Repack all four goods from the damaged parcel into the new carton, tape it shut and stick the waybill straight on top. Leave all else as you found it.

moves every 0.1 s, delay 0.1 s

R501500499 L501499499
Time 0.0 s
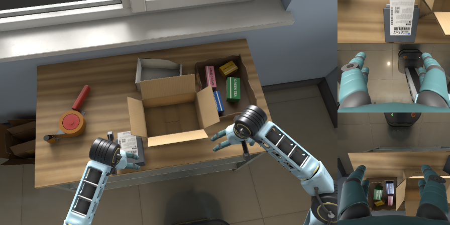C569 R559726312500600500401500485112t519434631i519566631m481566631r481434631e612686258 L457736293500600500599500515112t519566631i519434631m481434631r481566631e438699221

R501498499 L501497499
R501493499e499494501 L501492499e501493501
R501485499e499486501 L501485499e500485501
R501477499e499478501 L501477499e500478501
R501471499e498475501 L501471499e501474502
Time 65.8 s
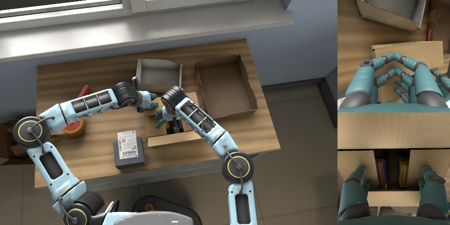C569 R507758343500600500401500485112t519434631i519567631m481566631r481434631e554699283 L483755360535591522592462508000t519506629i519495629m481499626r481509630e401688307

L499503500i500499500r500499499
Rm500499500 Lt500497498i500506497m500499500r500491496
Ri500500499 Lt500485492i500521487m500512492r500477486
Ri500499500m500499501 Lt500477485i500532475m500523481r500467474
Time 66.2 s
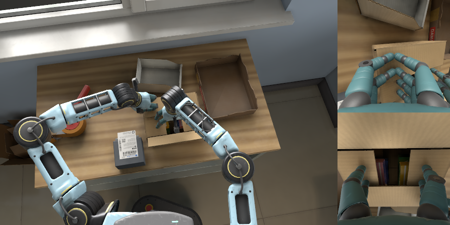C569 R507758344500600500401501485112t519434631i519567631m481566630r481434631e553699283 L483757360535591522592462508000t519508629i519495628m481498625r481510630e400689307

Lt500481488i500527479m500520484r500471477
Lt500488493i500519487m500512491r500479486
R501493498t500512500i500487500m500487500r500512500 L500503500t500495497i500510494m500502498r500488493
R502477497 L500505500t500501500i500501499m500494503r500497499
R502459496500501501500t500512500i500487500m500488500r500511500e503479498 L500506500t500504502i500496502m500491505r500502502
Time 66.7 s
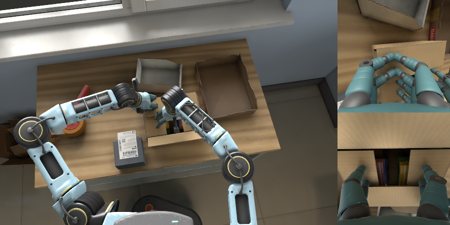C569 R507757343500600500401500485105t519440631i519561631m481561631r481439632e554698283 L483757360535591522592462508000t519507628i519496627m481498624r481508628e400689307

R503445494500503501500t500506500i500490500m500490500r500510500e503470496 Li500496502
R504446490501508502500t500505500i500495500m500495500r500504500e510472495
R506460487502517503500t500504500i500496500m500495500r500504500e520479494 Lt500490495i500513493m500505498r500487493
R508476485503525505500t500501500i500499500m500499500r500499500e529486494 Lt500480488i500527481m500517487r500474481
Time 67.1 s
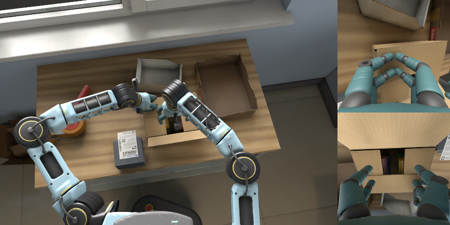C569 R507742342499600501401500489085t519449631i519550631m481550631r481449632e556690282 L482757360536591522592462508001t519510630i519493629m481497624r481510629e400689307

R510487483504531506500t500504500i500492500m500492500r500507500 Lt500477485i500532475m500523481r500468474
R509492482504533507500t500501500i500499500m500499500r500503500 Lt500484491i500524484m500515489r500475483
R509494481504533507500t500504500i500495500m500495500r500504500 Lt500491496i500515491m500507497r500483491
R508495482504533507500t500499500i500502500m500502500r500500499 Lt500497499i500506497m500498502r500492497
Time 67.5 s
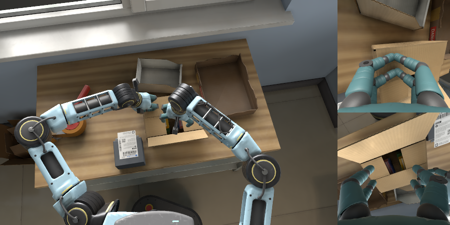C569 R510735337494600507403493523077t519453631i519546631m481546631r481452632e568685279 L483758360536591521592462508000t519506627i519496627m481500622r481508627e401689307

R509495482504534507500t500499500e528490487 Lt500503502i500496502m500490506r500501502
R509495482504534507500 Lt500504501i500495502r500501502
R509495482504534507500r500499500 Lt500503501
R509495482504533507500 Lt500496499i500506498m500498502r500494499
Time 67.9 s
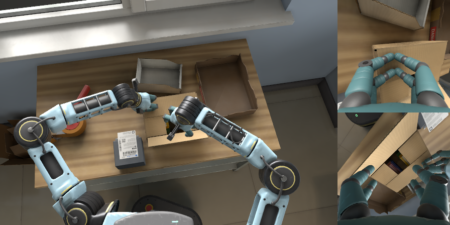C569 R513733331491598516421483559079t519452631i519547631m481547631r481453631e578682274 L482757360536591521592462508000t519509629i519493628m481497624r481509629e400689307

R509496482504533507500 Lt500484493i500521488m500511493r500480488
R509496482504534507500 Lt500476485i500533475m500522482r500469475
R509495482505534507500e513487486 Lt500480488i500528479m500520484r500471478
R507503484506531506500 Lt500487493i500520487m500511493r500479487
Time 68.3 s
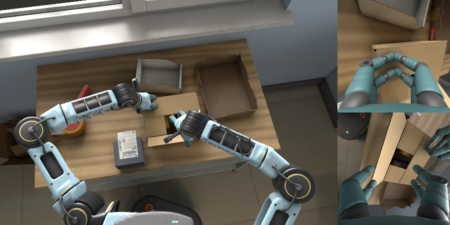C569 R516732324491596527457472586080t519452631i519547631m481547631r481452631e586678268 L483758360536591521592462508000t519506628i519496627m481499622r481508628e401689307

R505518488509525506500 Lt500493496i500511493m500503499r500488494
R503530496511517506500 Lt500499500i500502499m500494505r500496500
R500534506512508505500 Lt500504502i500496502m500490507r500501503
R498523516511503503500 Lm500491505r500501502
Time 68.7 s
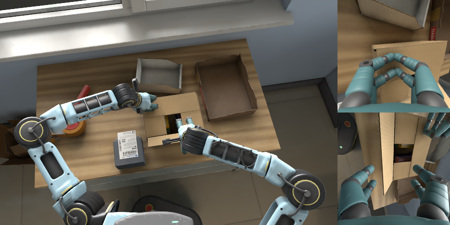C569 R518736321494592538484461591080t519452631i519548631m481547631r481452631e589677266 L483758360536591521592462508000t519507628i519495628m481498623r481509628e400690307

R496506525508500501500 Lm500492504
R496489530506500501500e490498506 Lt500490495i500513492m500505497r500487493
R495480531505500501500 Lt500480488i500527481m500517487r500475482
R495481532506499501500 Lt500477484i500532474m500523480r500469474
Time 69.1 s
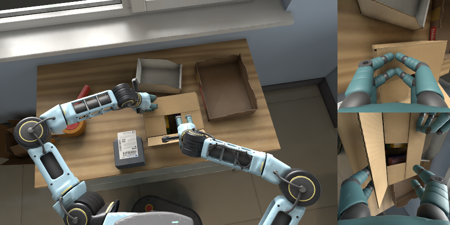C569 R517741329493588548487452587080t519452631i519548631m481547631r481452631e588679268 L483757359536591521592462508000t519508629i519494628m481497624r481509629e400689307

R494487535508498501500 Lt500484490i500523483m500516488r500476482
R493496537512496502500t500503500r500502500 Lt500491495i500515491m500507497r500484491
R493504536516494503500r500503500 Lt500497499i500506497m500498503r500492498
R494511533521493505500t500504500r500504500 Lt500503502i500496502m500490507r500501503
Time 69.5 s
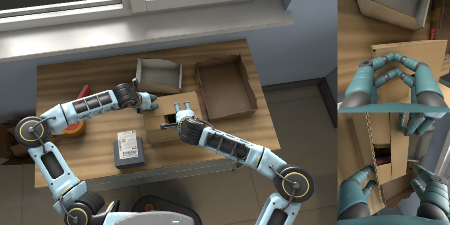C569 R515736341491583555486444582082t519449631i519548631m481548631r481449631e584680271 L483758360535591522592462508000t519506628i519496627m481500621r481508627e401689307

R496516528526492506500t500504500r500505501 Lt500504502i500495502m500490506r500501503
R497519522530492508500t500505501r500506501 Lr500501502
R497520518532492509500r500507501 Lt500496499i500505498m500499501r500494498
R498519513531492510500t500500501 Lt500484492i500522488m500512492r500479487
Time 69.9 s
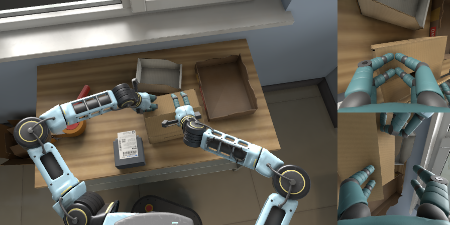C569 R513740353479560577484420558078t518454631i519548631m481548631r481450631e588691272 L482757359536591522592462508002t519510630i519492628m481496624r481510630e400689307

R499517508528493510500t500498500r500504501e517556494 Lt500475485i500533475m500523481r500468474e502502502
R501513504523495509500e512552492 Lt500480487i500528479m500521484r500470477
R501510500519496507500t500496499r500498500 Lt500486492i500520487m500511493r500479487
R501507499514498505500t500496499r500497500 Lt500493497i500511494m500502500r500488494
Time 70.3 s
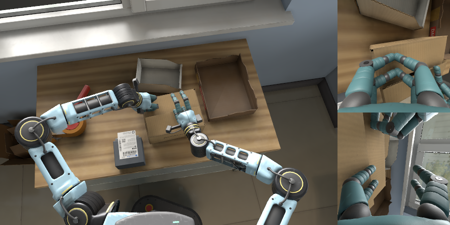C569 R512745357468531590490405529077t519455632i519548631m481548631r481456632e593708269 L483757360536591522592462508000t519506628i519497627m481500621r481508628e400690307

Rt500495499r500496500 Lt500499500i500502499m500494504r500496500
Lt500503502i500496502m500489507r500502503
R500501500t500495500 Lt500503501i500496501m500491505r500501502
Rr500498499 Li500497501m500493504
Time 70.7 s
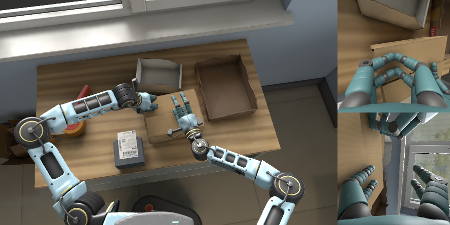C569 R512746356466521591493402520079t519453631i519548631m481548631r481453632e594713268 L483757359536591522592462508000t519508629i519495628m481496624r481509629e400690307

Lt500491495i500513493m500506497r500487493
Lt500480489i500528482m500518487r500474482
Lt500477485i500532475m500524480r500468474
Lt500484491i500523484m500515489r500476483
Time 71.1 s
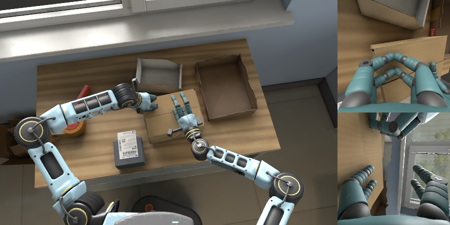C569 R512746356466521591493402520080t519452631i519548631m481548631r481452631e594714268 L483757360536591521592462508000t519506628i519497627m481499622r481508628e400690308

Rt500497499 Lt500490495i500514491m500506497r500484491
Lt500497499i500505498m500497503r500493498
R501499501500499500500 Lt500504502i500495502m500489507r500502503
R500498503500497500500 L499504500m500490506
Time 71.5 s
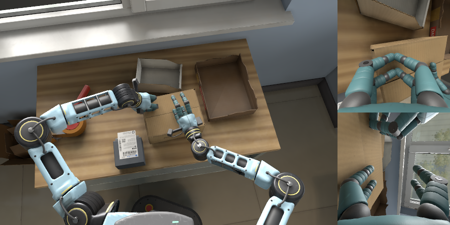C569 R512746356466521592493402520080t518451631i519548631m481548631r481451631e594714268 L483757360536591521592462508000t519507629i519496627m481498623r481509628e400690307

R500498505500496500500 Lr500501502
R500501506500495500500t500498500r500501500 L500505501t500492496i500511494m500505497r500488494
R500502505500496500500 Lt500481489i500526483m500517488r500475483
R501502503500497500500t500499500 Lt500476485i500532475m500524480r500468474
